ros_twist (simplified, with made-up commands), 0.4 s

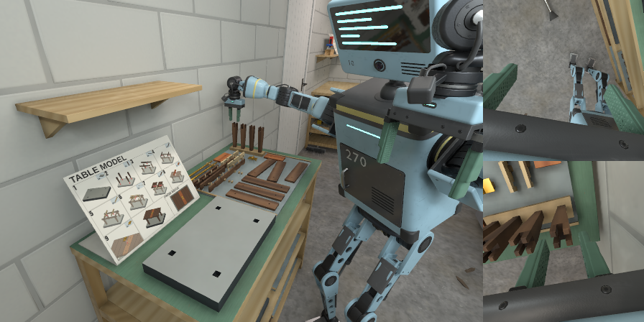R 263 -823 204, 0 0 -100, 64 -77 1, 39. L 400 318 440, 0 0 -100, 0 -100 0, 110. Base. Camera 795 536 621, -36 -83 -43, -92 39 1

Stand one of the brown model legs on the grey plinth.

right_twist: {linear: {x: -0.005, y: 0.004, z: -0.035}, angular: {x: 0.00, y: 0.00, z: 0.00}}
right_gripper: {position: 0.039}
left_twist: {linear: {x: 0.000, y: 0.000, z: 0.000}, angular: {x: 0.00, y: 0.00, z: 0.00}}
left_gripper: {position: 0.110}
cmd_vel: {linear: {x: 0.000, y: 0.000}, angular: {z: 0.000}}
